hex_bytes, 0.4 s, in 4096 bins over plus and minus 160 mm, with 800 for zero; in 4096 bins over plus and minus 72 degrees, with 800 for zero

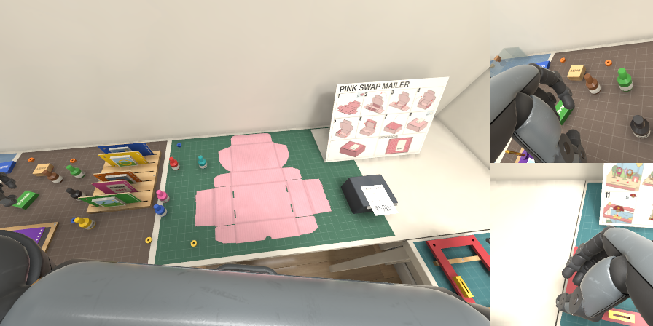R 613 473 88, -33 72 61, 92 39 4, 21, tips 17 28 124, 25 65 125, 6 66 125, -13 40 66. L -665 490 223, 11 99 7, 73 -3 -68, 15, tips 17 -24 107, 26 -69 109, 6 -44 75, -13 -40 66. Base. Head 4 56. Camera 641, 0 83 56, 100 0 0

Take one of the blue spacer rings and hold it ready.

800800800800800800C73800800800800800800800800800800800800CD389886B80C7D6776D78800800800800800800800800800800800800800800800800800
